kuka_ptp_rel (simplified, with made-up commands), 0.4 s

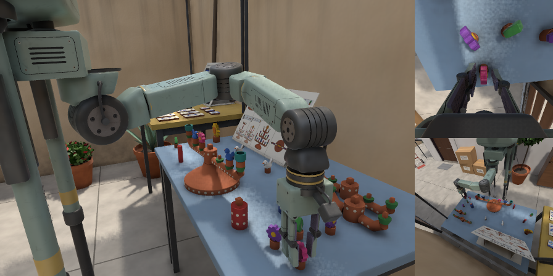R joints -16 99 96 115 85 80 -1, 567 -293 42, 1 0 -100, 99 -12 1, 32. Torso joints 616. Base. Camera 266 -641 408, 31 90 -29, 94 -34 -5

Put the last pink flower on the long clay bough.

PTP_REL {A1 0.05, A2 -0.04, A3 0.06, A4 -0.05, A5 0.03, A6 -0.01, A7 0.02}
GRIP(7.2)
